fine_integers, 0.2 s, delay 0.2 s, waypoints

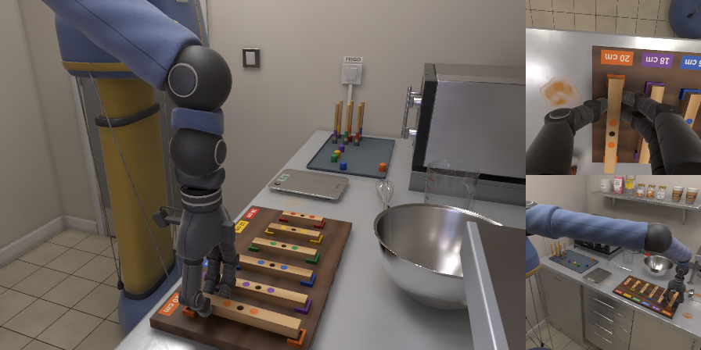R 583 -886 61, 0 3 -100, 9 100 3, 16, tips 0 -19 176, 15 20 178, -15 20 178. Base. Camera 808 -1371 498, -25 89 -38, 96 27 0
58276,-88564,6107,1438,31361,438,1613,0,-1861,17644,1517,2005,17756,-1517,1999,17798,0,0,0

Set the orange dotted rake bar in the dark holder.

58317,-88558,5373,1437,31355,441,147,0,99,16801,1517,512,17203,-1517,376,17217,-6,-4,-9
